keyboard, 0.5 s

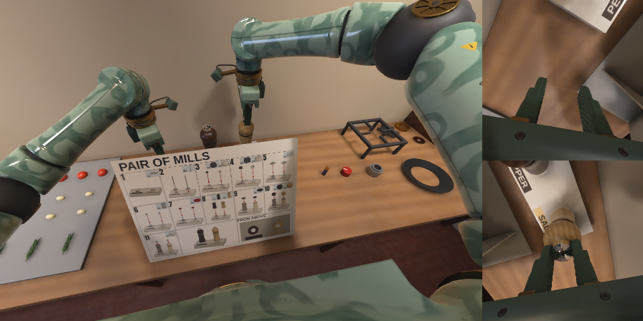R 18 337 451, 0 100 0, -10 0 99, 24. L -249 394 353, 1 100 0, 52 0 -85, 41. Base. Head -9 51. Camera 545, 0 77 63, 100 0 0

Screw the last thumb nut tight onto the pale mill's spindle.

R> f1 w1 q1 z12
